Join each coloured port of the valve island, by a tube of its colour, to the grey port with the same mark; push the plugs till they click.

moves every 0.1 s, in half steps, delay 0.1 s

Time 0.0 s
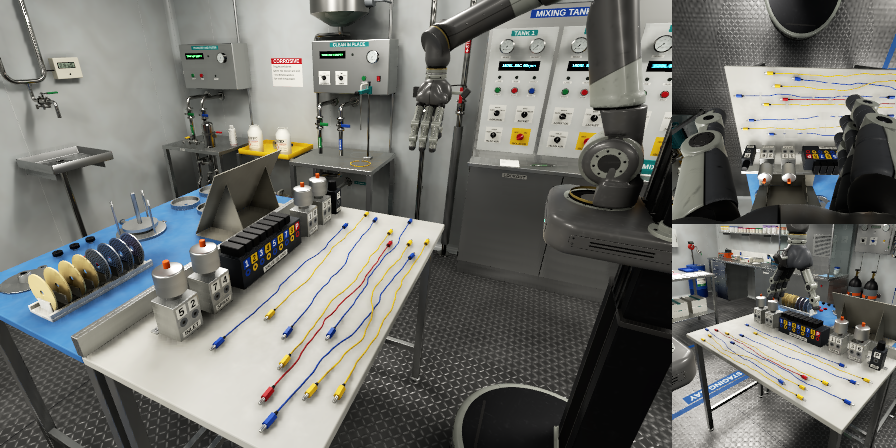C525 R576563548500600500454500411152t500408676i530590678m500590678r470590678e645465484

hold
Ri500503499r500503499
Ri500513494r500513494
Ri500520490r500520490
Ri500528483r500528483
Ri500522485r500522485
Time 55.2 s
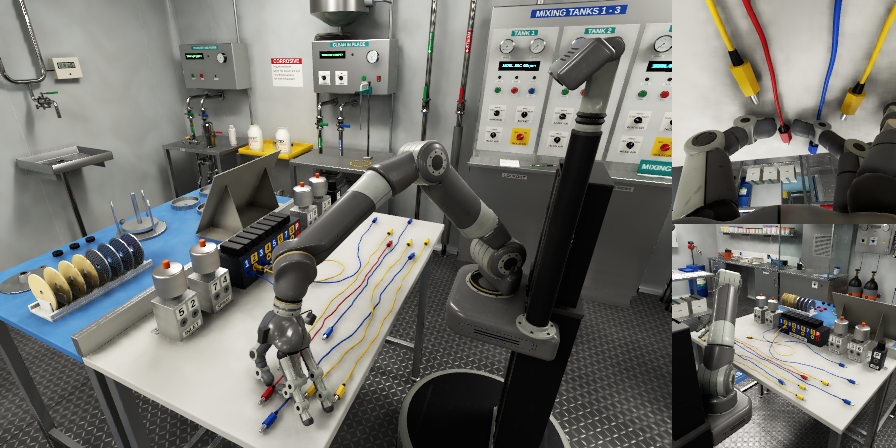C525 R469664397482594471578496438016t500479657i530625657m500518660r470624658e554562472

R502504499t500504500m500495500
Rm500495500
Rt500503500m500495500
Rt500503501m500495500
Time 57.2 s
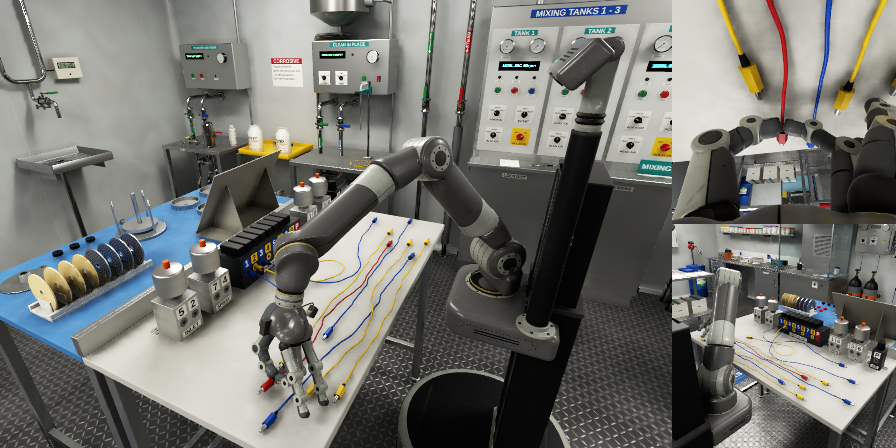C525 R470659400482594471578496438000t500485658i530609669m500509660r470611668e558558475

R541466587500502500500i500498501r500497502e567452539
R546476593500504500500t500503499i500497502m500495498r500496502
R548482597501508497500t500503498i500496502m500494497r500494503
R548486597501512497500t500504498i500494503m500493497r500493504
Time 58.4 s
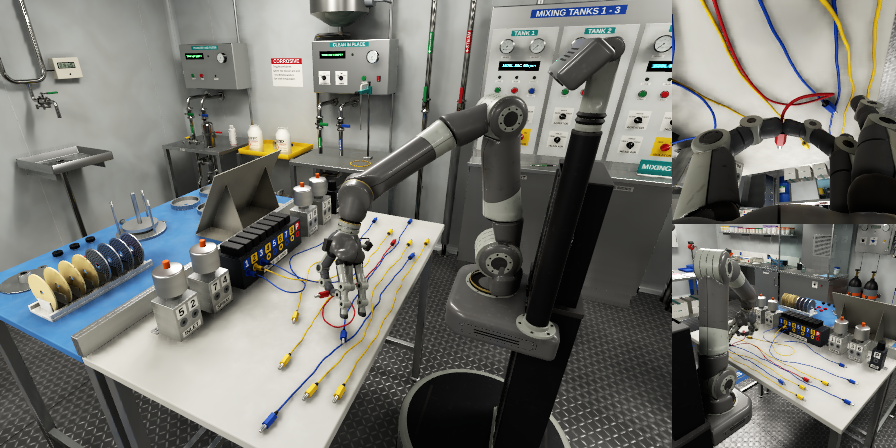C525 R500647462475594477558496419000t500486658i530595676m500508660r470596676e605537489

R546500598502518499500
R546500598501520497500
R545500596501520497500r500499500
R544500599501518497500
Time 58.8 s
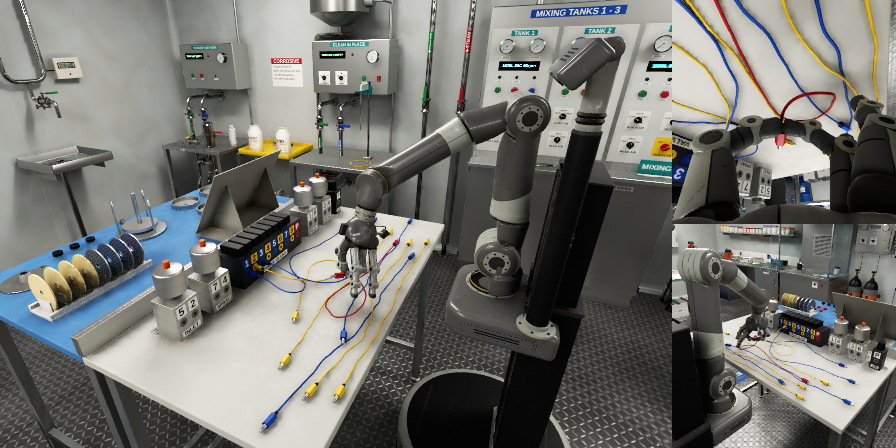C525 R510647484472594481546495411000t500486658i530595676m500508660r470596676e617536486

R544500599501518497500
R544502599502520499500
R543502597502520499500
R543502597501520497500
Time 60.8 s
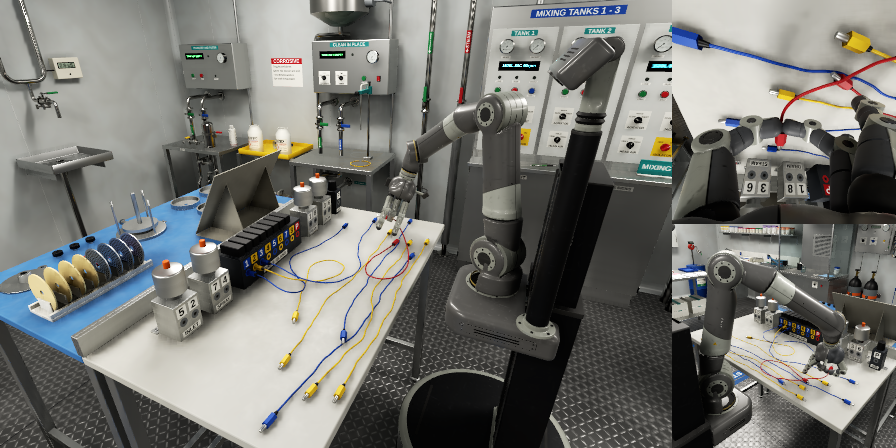C525 R552649586469595502480496402000t500486658i530596676m500508660r470596675e609538504

R516502582502514499500i500507496r500507497
R516504600500518500500i500508496r500507496
R511506606500518500500r500506497
R494504603503516501500i500504498
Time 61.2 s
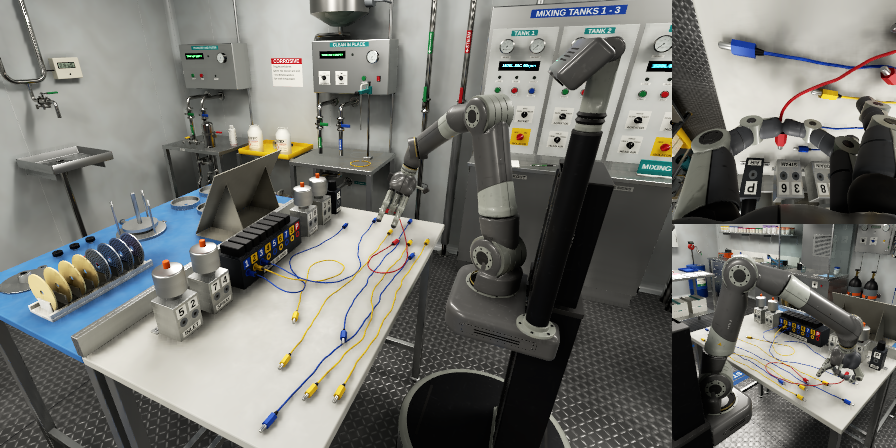C525 R556650604470595505469495405000t500486658i530602672m500508660r470603673e604541516

R473504599503516501500i500501500m500495497r500501500e473534570
R447506584502514499500t500504498i500497502m500494497r500496502
R420506562502510499500i500494503m500493496
R400504536t500505497r500495502
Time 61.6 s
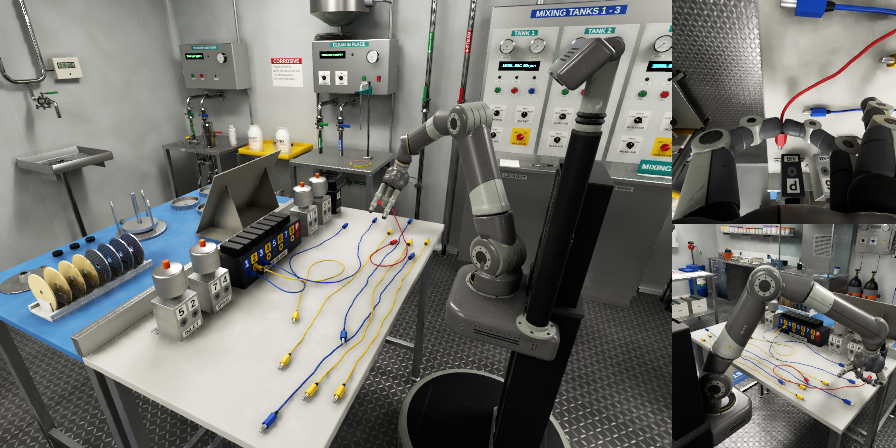C525 R550651626471595508458495409000t500486658i530605671m500508660r470605671e597549532

R395504514503502501500i500495503m500492495r500494503
R402504500503502501500i500495502r500494503
R414504493i500495502
R435504491r500497501
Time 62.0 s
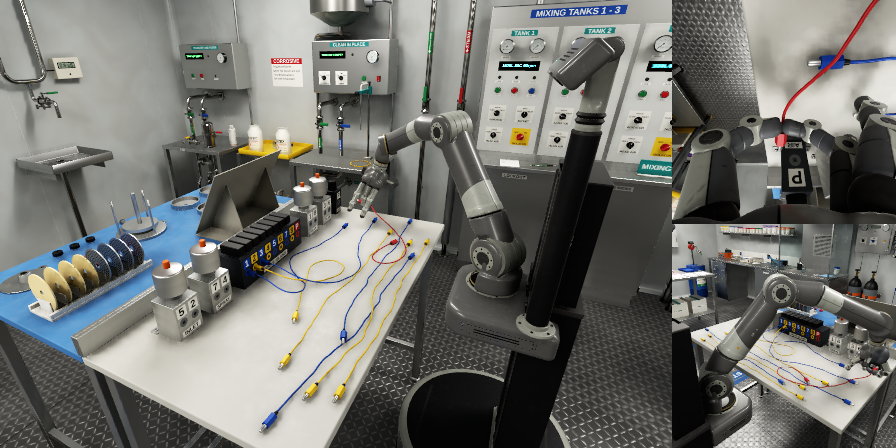C525 R529652631471595510456496410000t500486658i530598675m500508660r470598675e587556538

R459502491m500493496r500498501
R478500494t500503498i500501500m500495497r500501500
R490500498t500503499i500506498m500496498r500505498
Ri500508496r500508496
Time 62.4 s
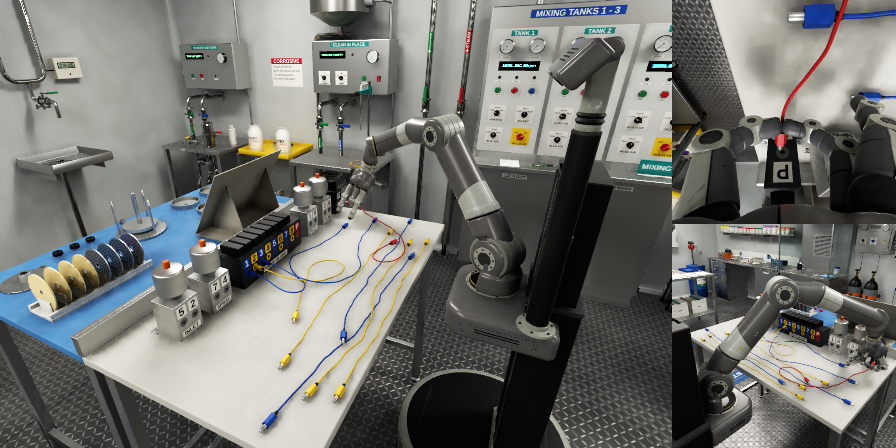C525 R519653629471595510456496410000t500486658i530595676m500508660r470596676e583558539

Ri500508496r500508496
Ri500506496r500506496
Ri500506497r500506497
Ri500505497r500505497
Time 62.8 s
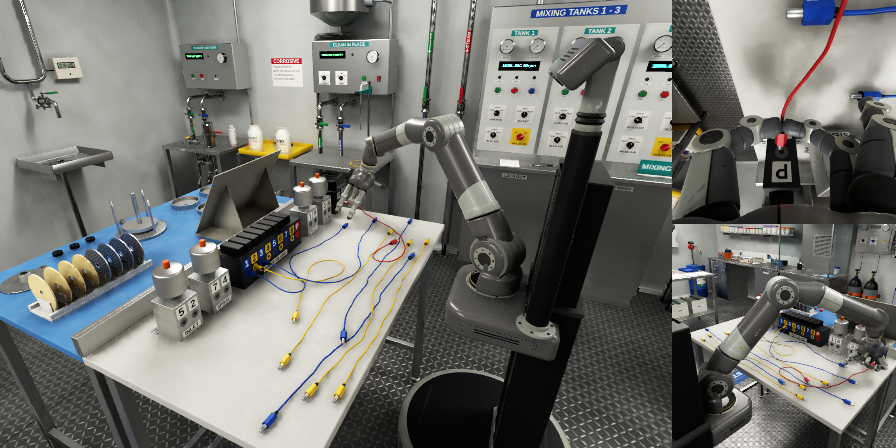C525 R518653629471595510456496410000t500486658i530604672m500508660r470604672e583558539

Ri500505497r500505497
Ri500505496r500505496
Ri500505496r500505496
Ri500505496r500505496
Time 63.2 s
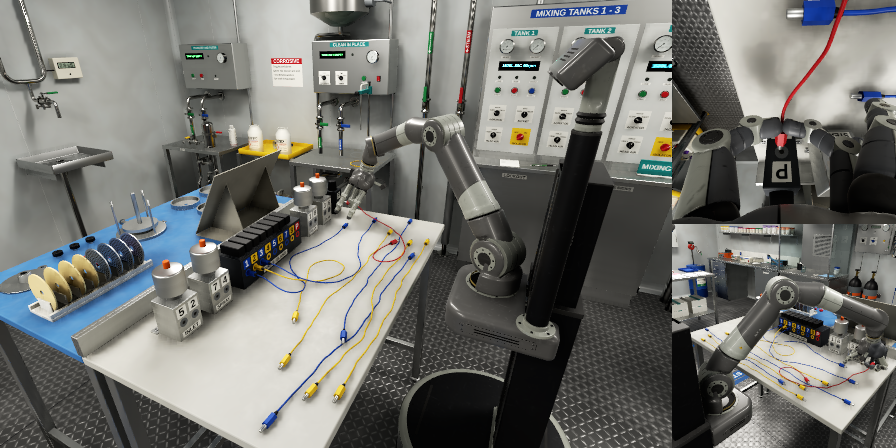C525 R518653629471595510456496410000t500486658i530610668m500508660r470610668e583558539

Ri500505496r500505496
hold
hold
hold
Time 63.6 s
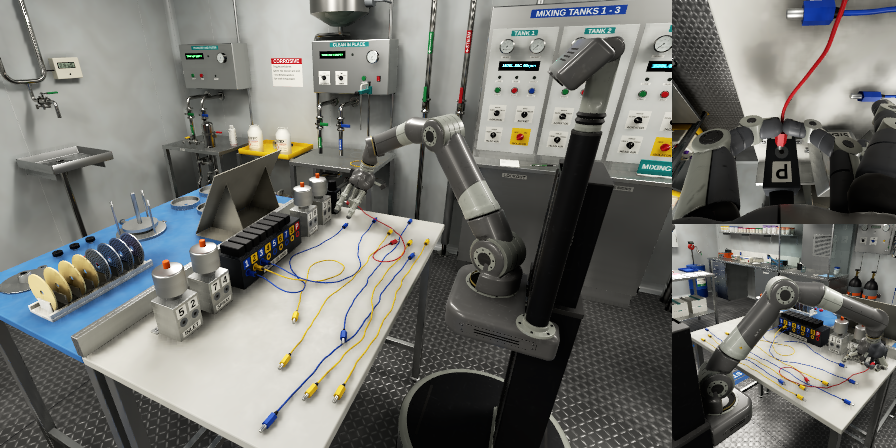C525 R518653629471595510456496410000t500486658i530616663m500508660r470616663e583558539

R496498502498498496500
R491498504496498491500
R484500504493496483500
R483498505491494480500
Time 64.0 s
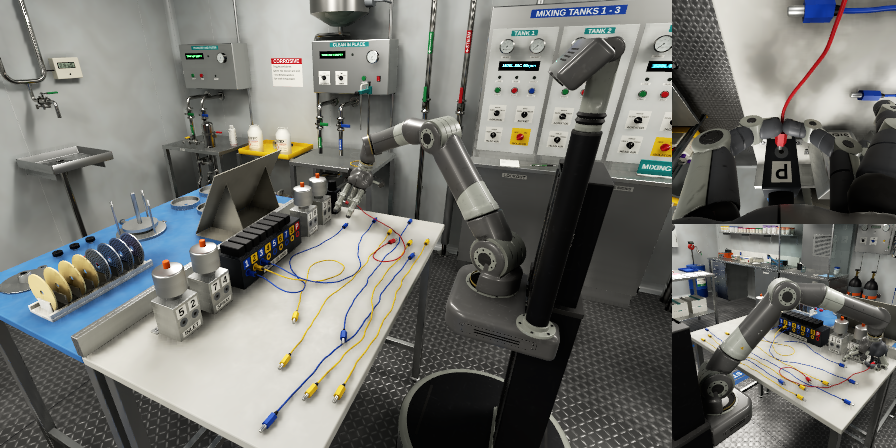C525 R517653630475597508457496410000t500486658i530617663m500508660r470617663e581559540

R482498508493496483500
R482500508496498491500
R485500506
R487500505
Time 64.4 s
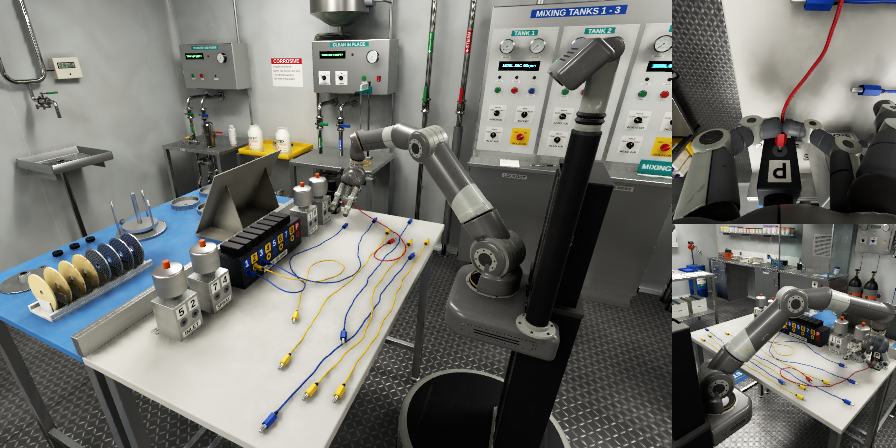C525 R513653631485599503459497409000t500486658i530617663m500508660r470617663e574567545

R489498505
R488500503
hold
Ri500504497r500504497
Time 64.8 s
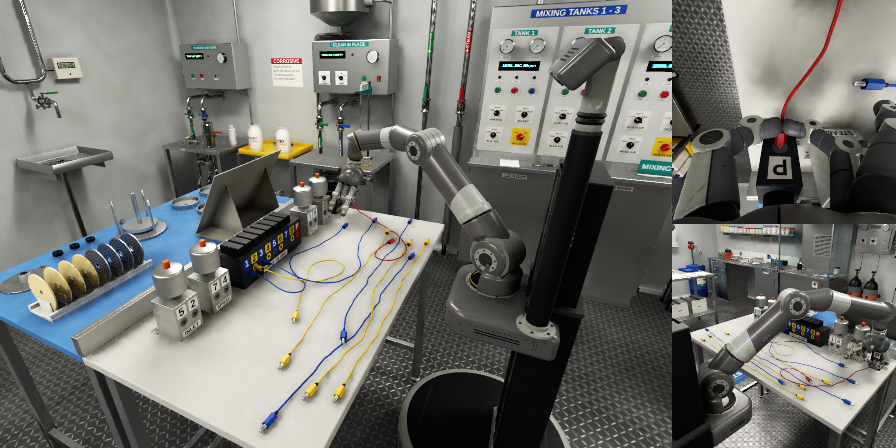C525 R512653632486599503459497409000t500486659i530617663m500508660r470617663e572570546

hold
Rr500504497
R496498502498500501500i500502498r500503498
R495498504486498504500i500502499r500503498
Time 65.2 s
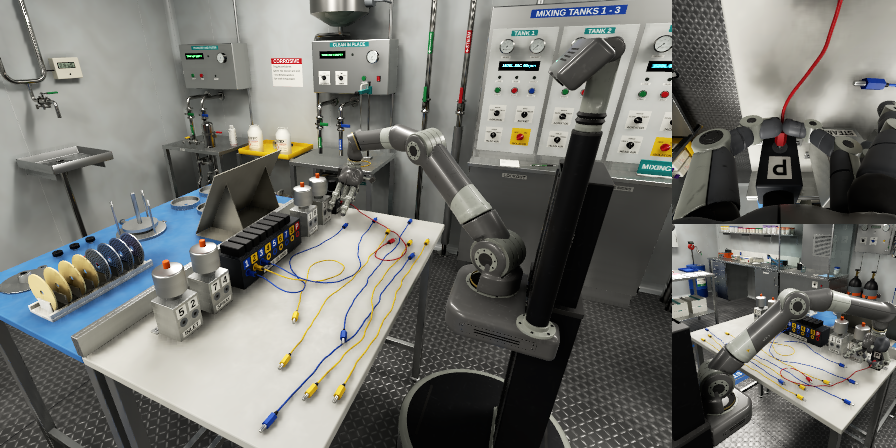C525 R511653632485599503459496409000t500486659i530620660m500508660r470621660e572570546

R495498504473498507500r500503498
R498500505468498511500
R497500503470500515500
R496500502470500515500
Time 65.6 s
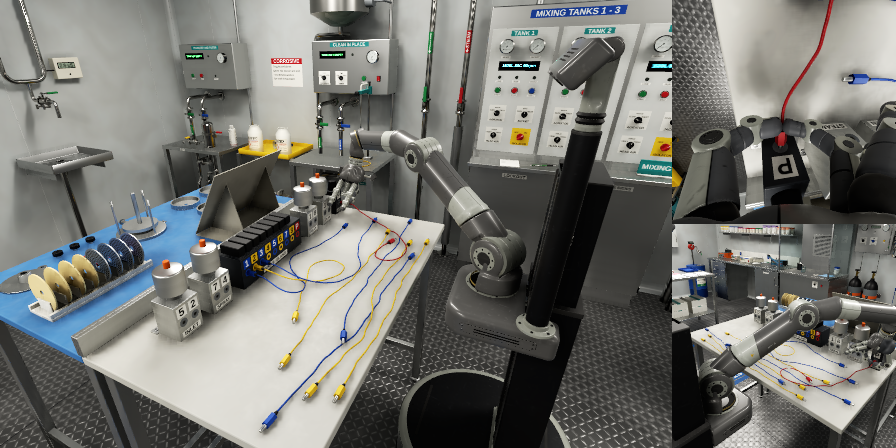C525 R511652632480597484460477411000t500486659i530622659m500508661r470625657e573579556

R496500502472500516500
R494502502486504517500
R494500501499510518500
R491496499505514517500i500503497r500502498
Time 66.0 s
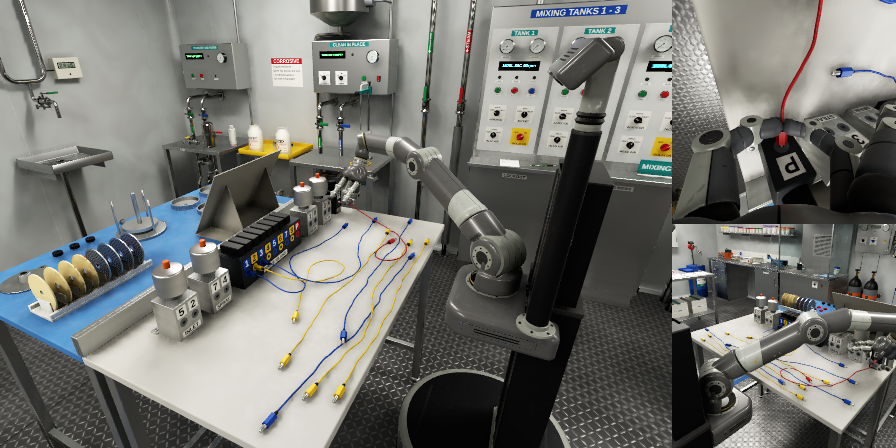C525 R511653633468590471462460417000t500485659i530622659m500508661r470624657e576589565

R492498501506514515500t500502499
R488498503504508509500i500504497
R484496503
R480498504
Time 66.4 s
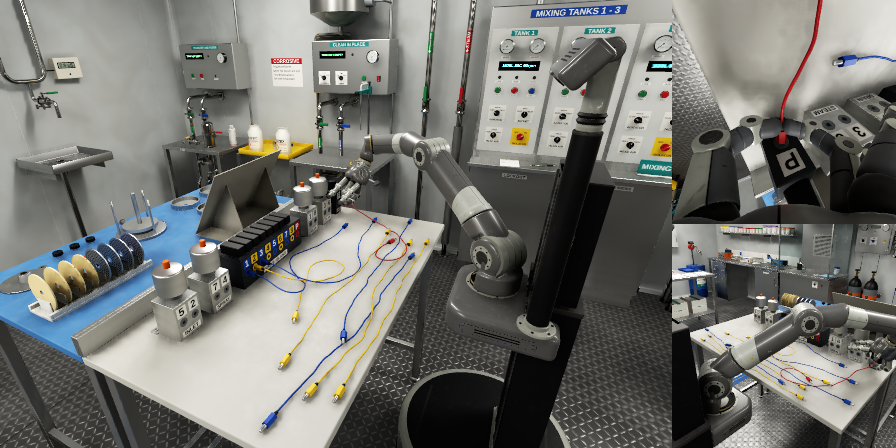C525 R510653633459588476458459419000t500485659i530626655m500508661r470625657e581580561

R476496504i500502498
hold
hold
R482498499
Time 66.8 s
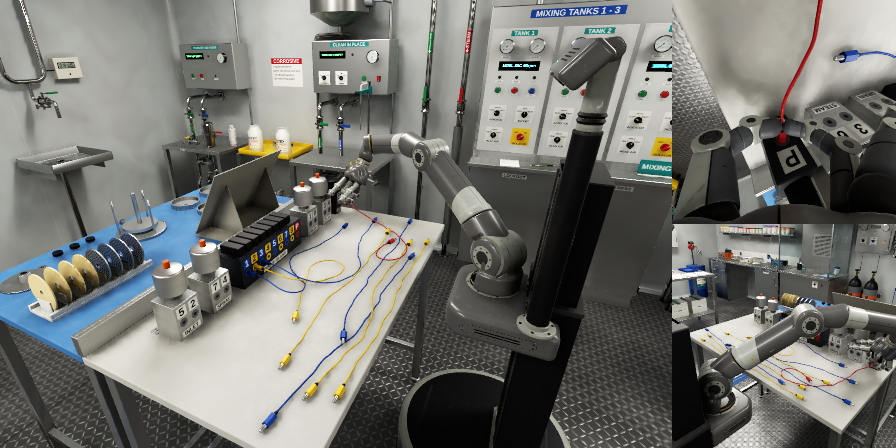C525 R509652634459588477458459419000t500485658i530628654m500509661r470625657e580581561

hold
R485500500t500499499i500497503m500506499r500499501
R492500501t500489501m500516499
R496500502t500487501i500497503m500519499r500501499
R501498502t500486501m500511500r500501499
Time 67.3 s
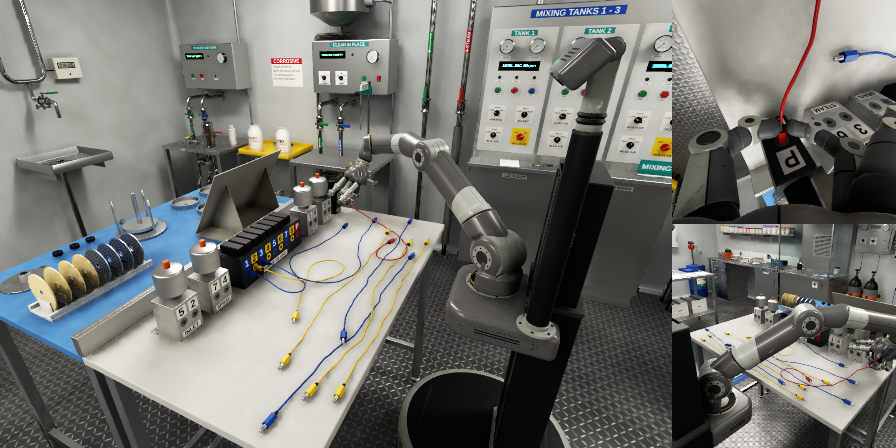C525 R508652633459588477458459419012t500482657i530626656m500517660r470624658e580581561

R502498504t500488501m500502501r500502498
R508490503t500497500r500504496
R517474504t500502500m500498500
R525452498502504499500t500504500
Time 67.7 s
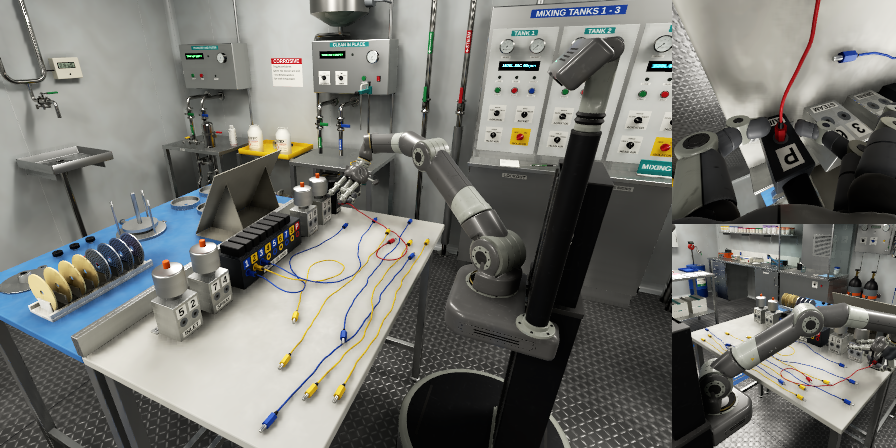C525 R509651634459588477459459418029t500471658i530625657m500523660r470623658e580580561

R534436488501510497500r500502498e513448464
R539432468502520495500
R539440453503528492500
R540450446505532491500
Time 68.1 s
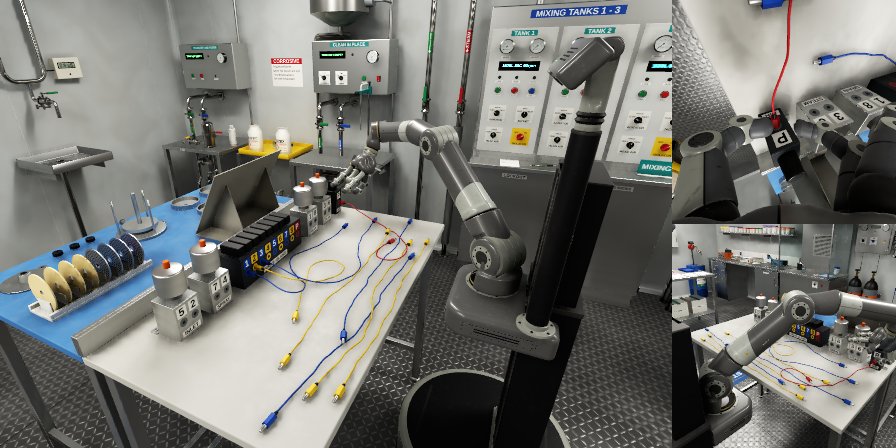C525 R517638630458589483449462423025t500475658i530625657m500523660r470624658e584569553

R539460444505534491500
R538470440502534490500
R537476439502534490500
R538480436504534490500
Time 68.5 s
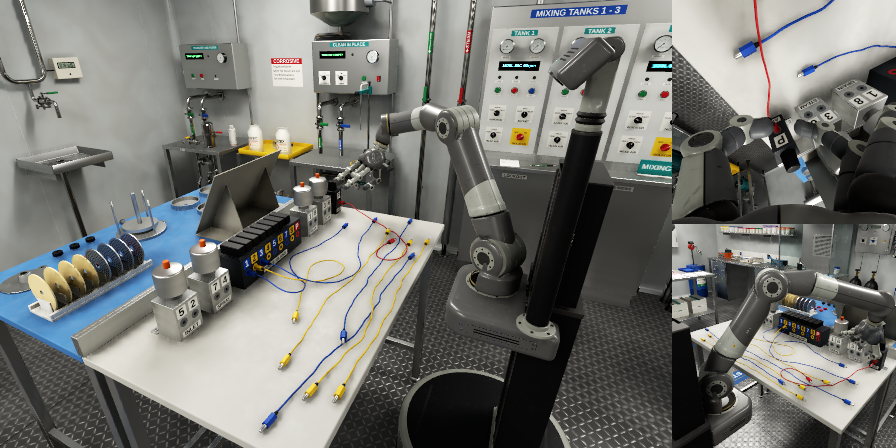C525 R526629617461592497428468439025t500475658i530625657m500523660r470623658e591551532

R537484434504534490500
R537490434504534490500
R538494436504534490500
R538496436504534490500
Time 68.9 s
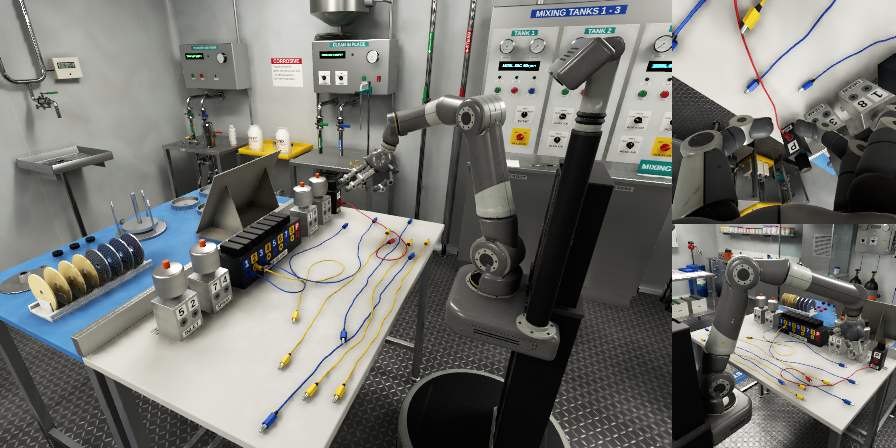C525 R535627603469594511412475460024t500475658i530625657m500523660r470623658e600541512

R537500434502536490500
R536504432502536490500
R535508433504534490500
R535510435504534490500
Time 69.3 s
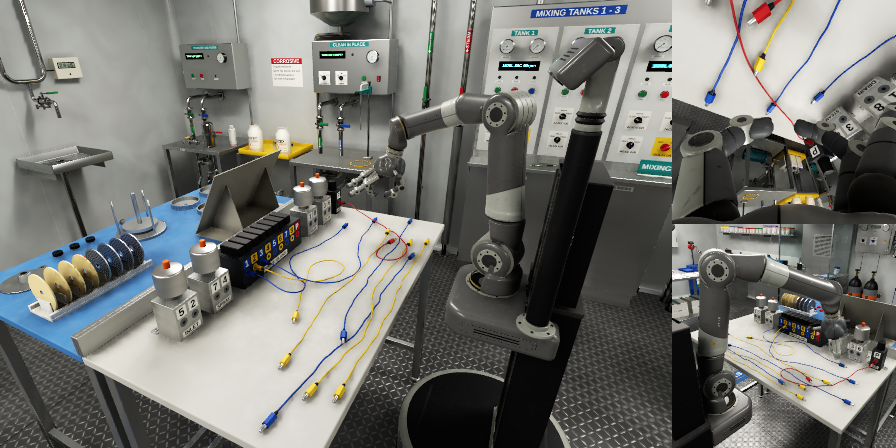C525 R543627588479596521403482484024t500475658i530625657m500523660r470623658e612537497

R536514437502536490500
R534518438502536490500
R532522438504536490500
R532526438504536490500
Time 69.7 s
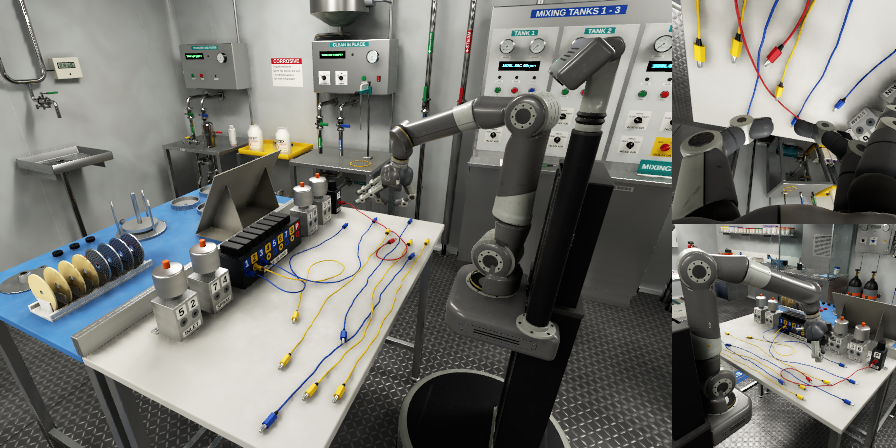C525 R551631574492596528401489511024t500475658i530625657m500523660r470623658e622536488

R532530438503536492500
R531540441503536492500
R532552443502534490500
R527562451503524492500
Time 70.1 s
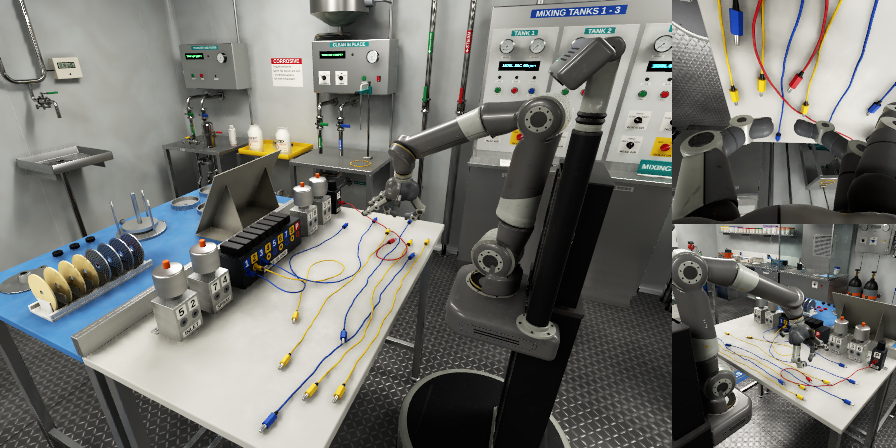C525 R559639561507595532407494537024t500475658i530625657m500523660r470623658e627537482

R521566463502514495500
R512556477499506498500
R504540490
R501520497
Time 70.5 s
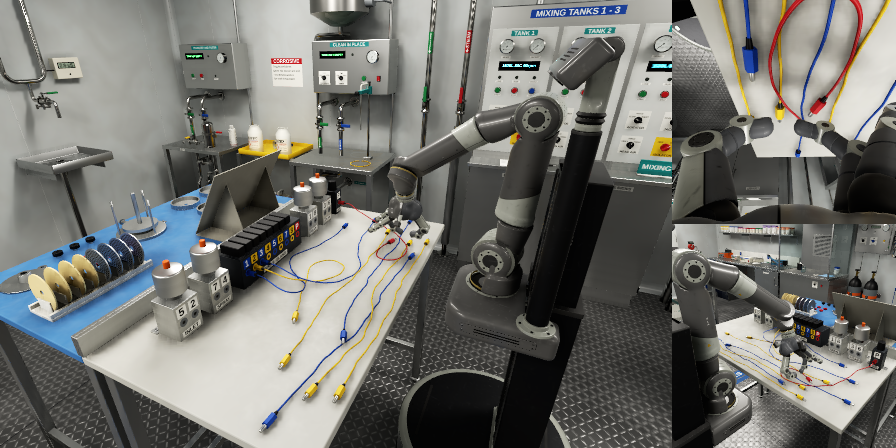C525 R563652554513594532411496546024t500475658i530625657m500523660r470623658e625537483

hold
R500500500
hold
Rt500502500m500497500r500501499
R502510504t500504500m500496500
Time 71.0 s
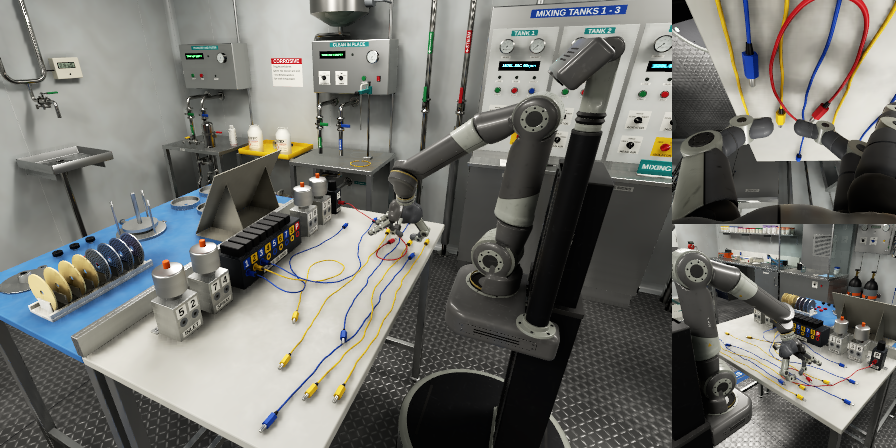C525 R563653553513594532411496546024t500475658i530625657m500523660r470623658e624537483

R506522508
R506530508t500501499i500499501m500498499r500501499
R506534508t500501500i500499500m500499500r500502498
R504530505m500498499
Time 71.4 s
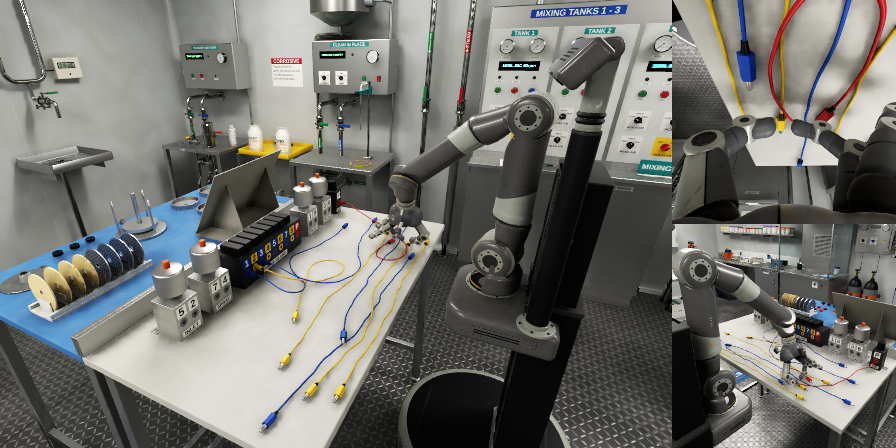C525 R564658555513594532411497546018t500478657i530625657m500519660r470622660e621536485

R502524504t500502499i500498502m500495498r500500499
R501516502t500501500i500503497m500499500r500503497
R500512500t500501500i500507494m500501501r500505496
Rr500503497
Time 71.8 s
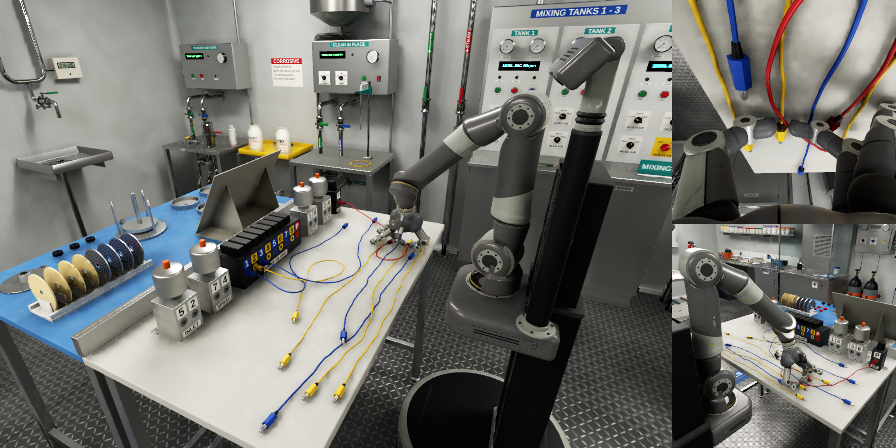C525 R565663556512594532411496546014t500479657i530622660m500516659r470619662e618536488

R500504500i500505495m500502501r500505496
Ri500503497r500502498
hold
Rt500503501i500501499m500497500
Rt500505501i500500499m500495500
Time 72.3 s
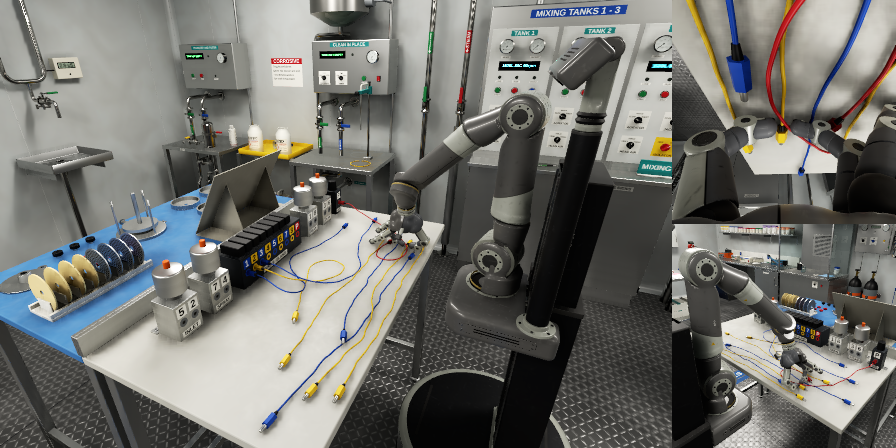C525 R565664556512594532411496546016t500479657i530625657m500518660r470624657e618536488

hold
Rt500504500i500500499m500495500
Rt500503500i500501499m500495500
Rt500503500m500495500
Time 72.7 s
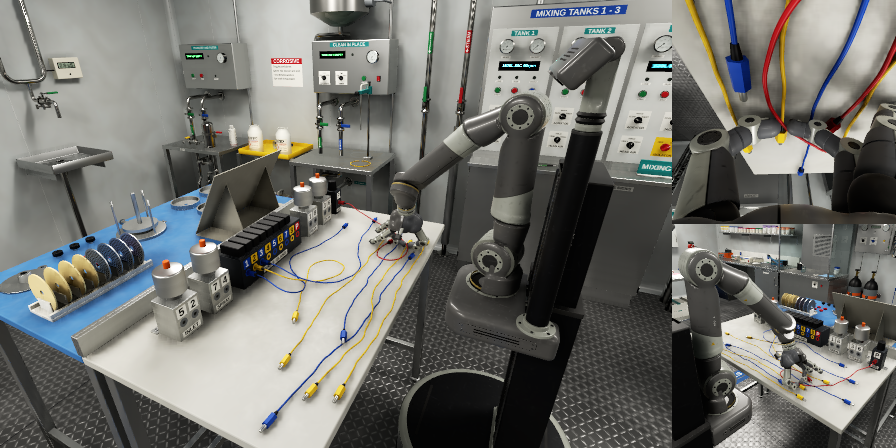C525 R564663556512594532411496546006t500484658i530623658m500513660r470625657e618536488

Rt500498500m500494500
Rt500499500m500499499
Rt500502499i500500499m500496498r500498502
Rt500504499i500497503m500496497r500493506
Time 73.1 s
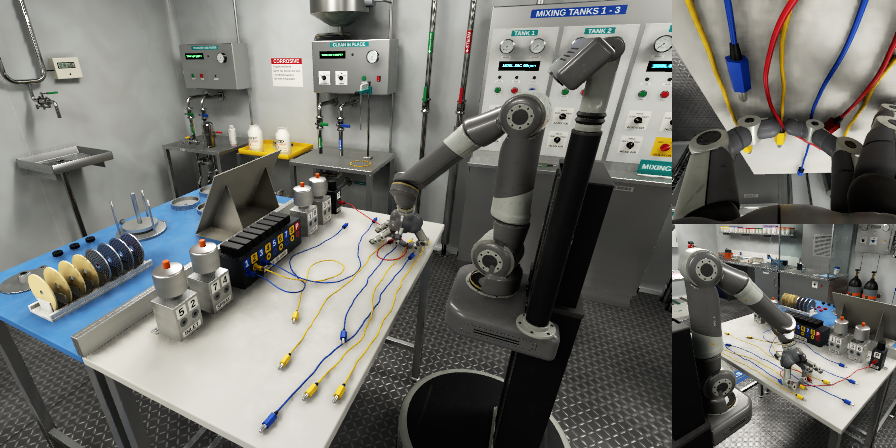C525 R564663556512594532411495546004t500483658i530623659m500511661r470625657e618536488

Ri500494505
Ri500493506r500492506
R502502499i500492506r500492506
R502490499i500492506r500492506
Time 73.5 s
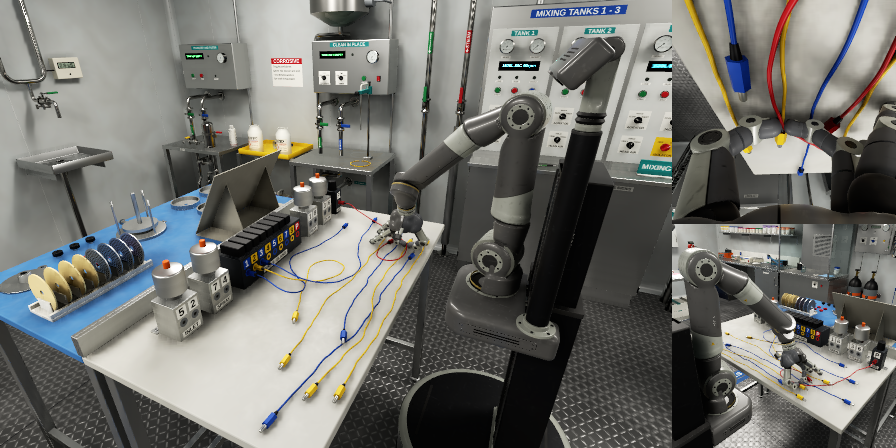C525 R564663556511594532411495546002t500485658i530622659m500510660r470616664e618536488

R501476497i500492506m500496498r500492505
R499480498i500492506r500495503
Rt500502499i500493505m500497499
hold
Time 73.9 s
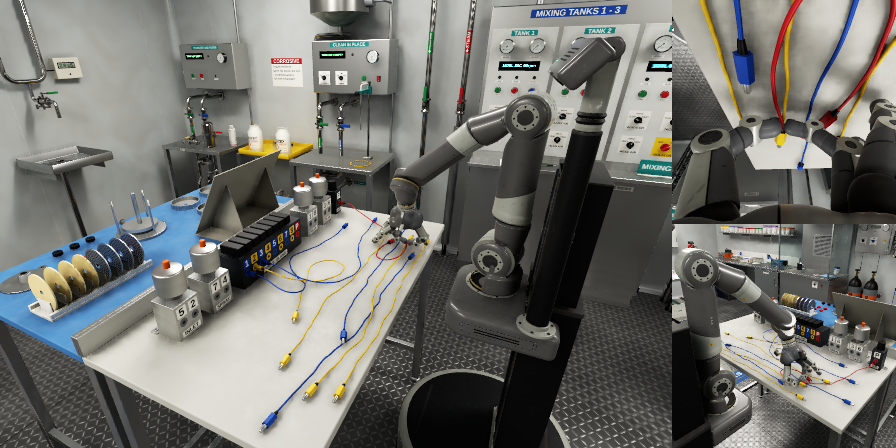C525 R564660555512594532411496546002t500485658i530613666m500510660r470608670e620536486

Ri500498501r500501499
Rr500502499
hold
hold
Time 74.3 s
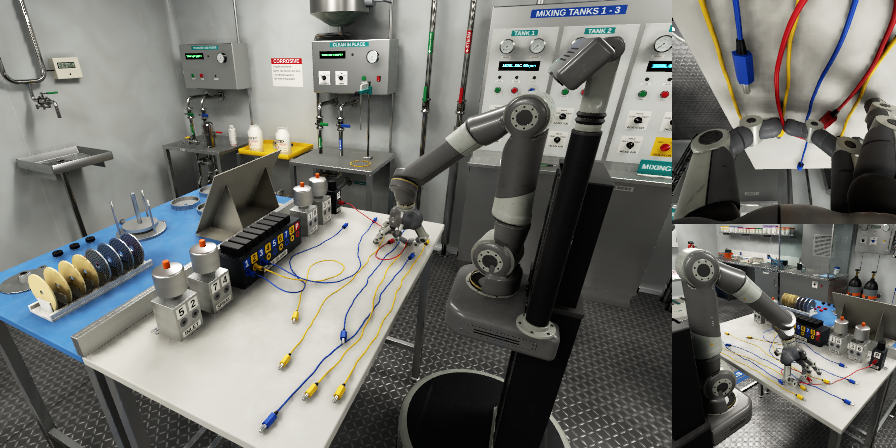C525 R564660556513594532411496546001t500485658i530610668m500510660r470609669e620536486

Rm500496498
Rt500502499i500499500r500499500e497502493
Ri500499501r500498501
Ri500499501e494500492
Ri500499501
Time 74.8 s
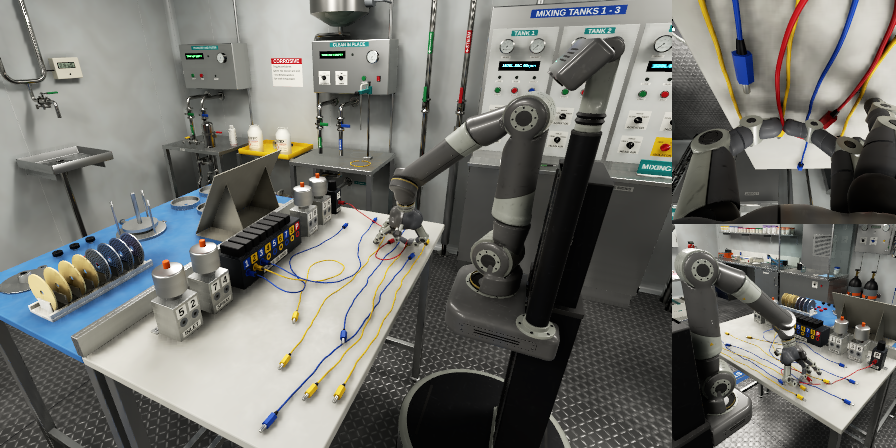C525 R564660555513594532411496546001t500485658i530609669m500509660r470609669e619537486

Ri500498501e494500492
R500500500
Re494500492
hold
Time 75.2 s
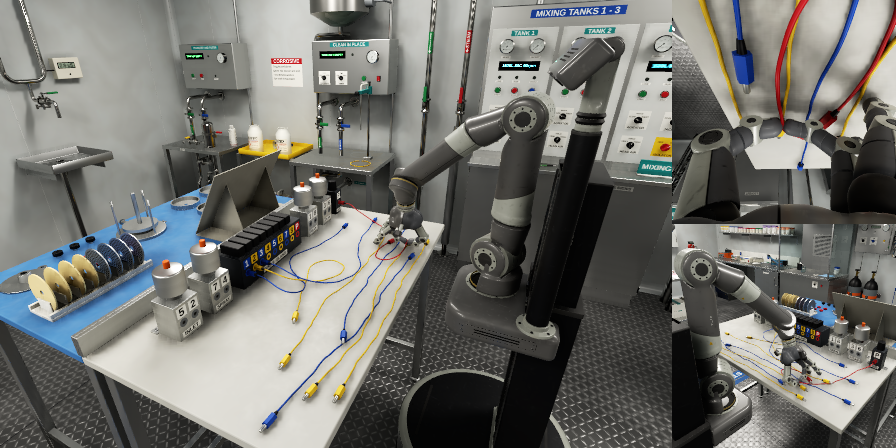C525 R564660556513594532411496546001t500485658i530607670m500509660r470608669e618537484

R500498500e493500490
R495474498e502502475
R489440494500498500500
R476418484499492503500r500499501
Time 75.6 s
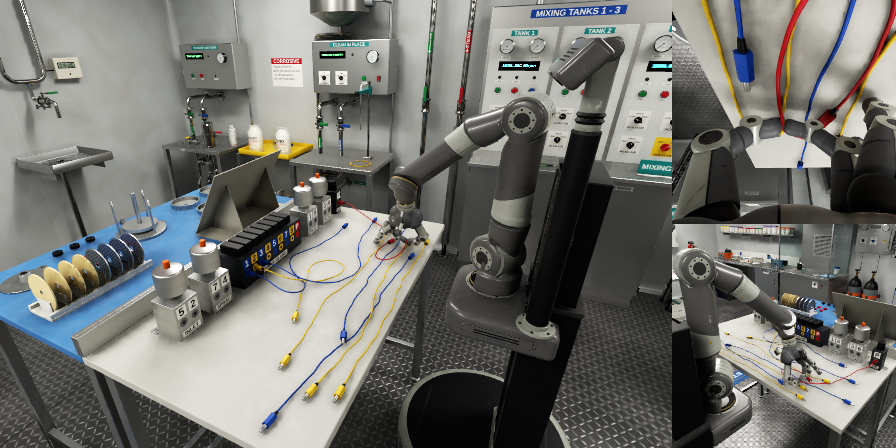C525 R564658556513594532411496546001t500485658i530607670m500509660r470608669e617537481

R463410479499482503500t500503499i500499500m500496498
R452418475497474503500i500497502m500495497r500497502
R445428473496468506500t500504498i500495503m500494497r500495502
R440440471496466506500i500493504r500495503
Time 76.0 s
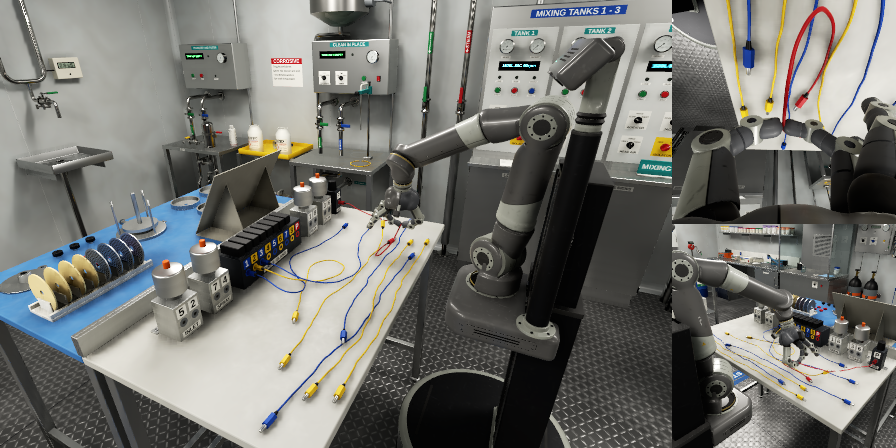C525 R556639551506594532406494534000t500486658i530606670m500509660r470607670e624538472

R436448467496466506500t500504498i500493504m500493497r500494503
R432456464496464506500i500494503m500493496r500493504
R430464464496464506500t500504498i500495502
R428470463496466506500t500505498m500493496r500495502
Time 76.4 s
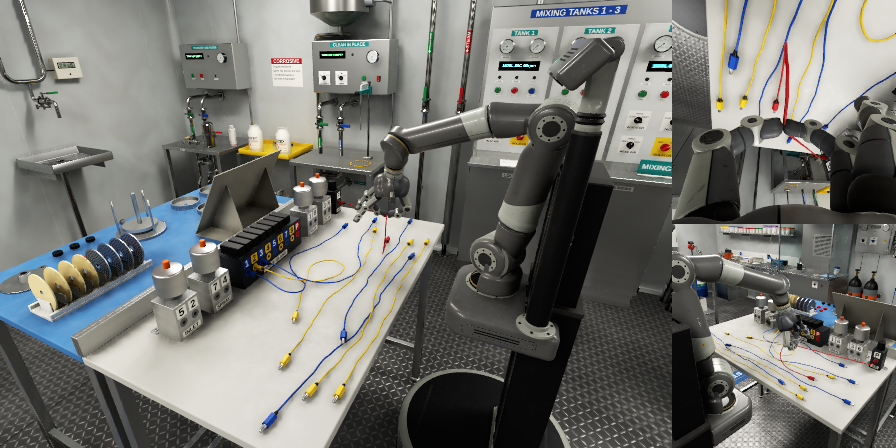C525 R542627544493595530401491507000t500487658i530599675m500508660r470600674e627539471

R424476460497466508500i500498501
R422480455497464508500m500492496
R421484453497464508500
R419490454495464509500t500505497m500492496
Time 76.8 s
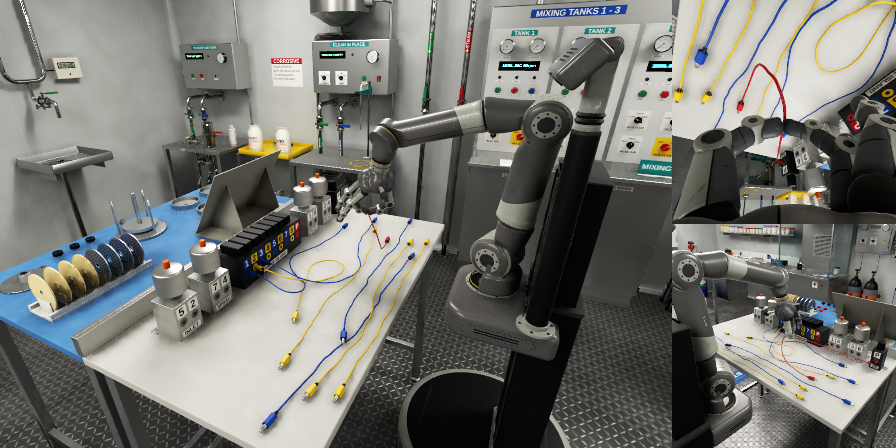C525 R525621536482595524403486481000t500487658i530595676m500508660r470595676e625537477

R420498460497464508500
R420506465497464508500
R438508472496474506500
R473506488
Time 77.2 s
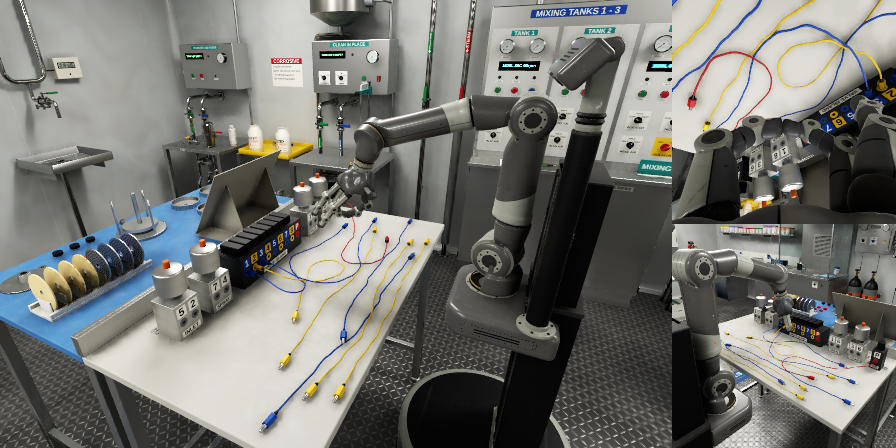C525 R506620526472595515413481455000t500488658i530595676m500506659r470595676e618537484

R495502498499498503500
hold
R500500500500500500500t500503498i500496502m500495497r500496502
R509504505t500500499i500502499m500500499r500503499
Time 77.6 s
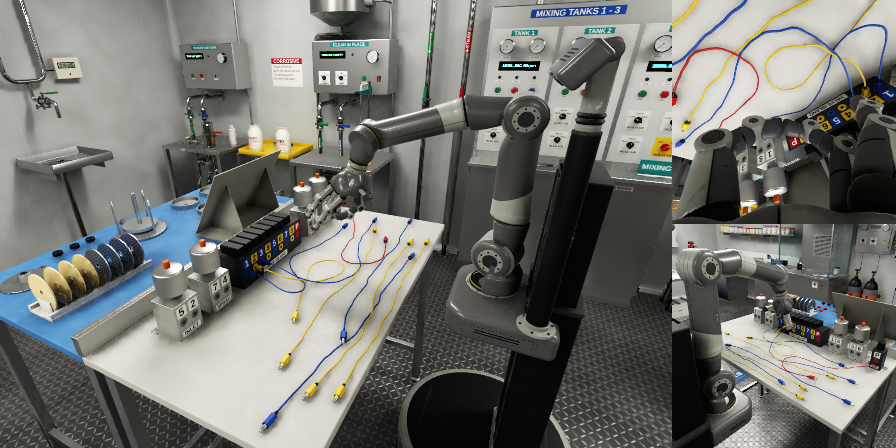C525 R503621524470594513415479451000t500488658i530595676m500506659r470595676e616537485

R522508510t500493500i500517491m500509500r500516492
R541516520500508500500t500487501i500523486m500516500r500523487
R557522528501516497500t500488500i500518489m500515501r500520488
R565524531502524495500i500516489r500515489
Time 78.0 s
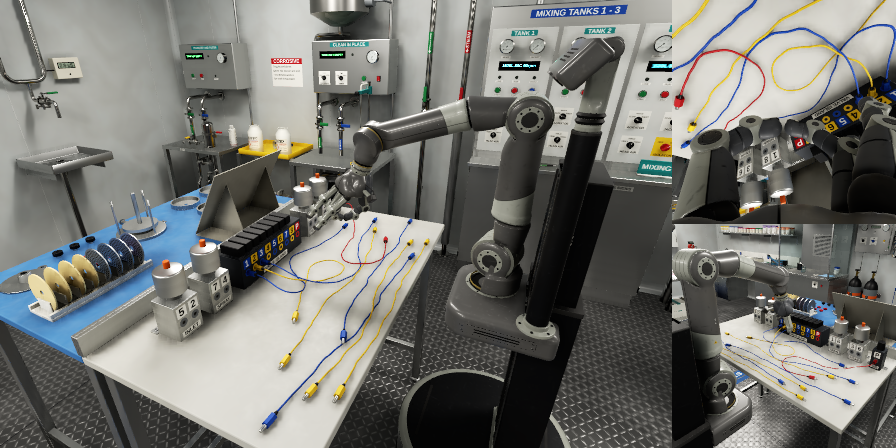C525 R508623526470594513414480453008t500483658i530608670m500514659r470608670e619537483

R568524532504532494500i500511492r500511491
R565526531503536492500i500508494m500501500
R565526529503538492500
R563526530505538491500t500500501m500499500r500501499
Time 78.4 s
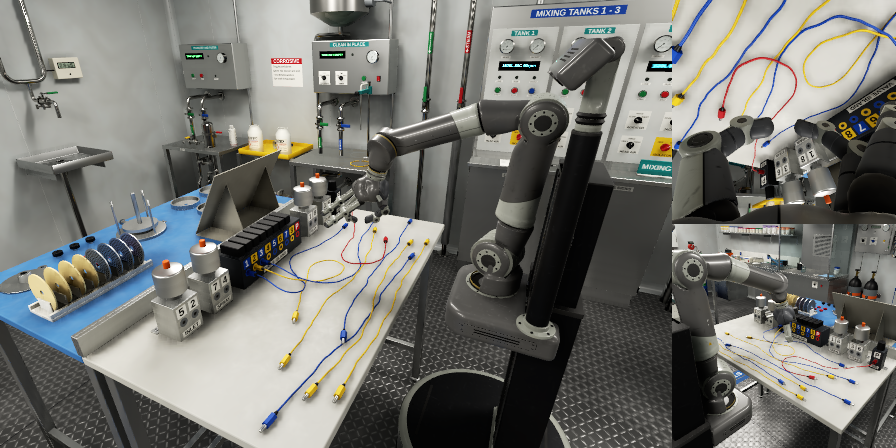C525 R523629533478595521405484473025t500475657i530624658m500523660r470624658e624537478

R563526530505536491500i500501499
R563526532503536492500
R563528532503536492500
R563530530503536492500
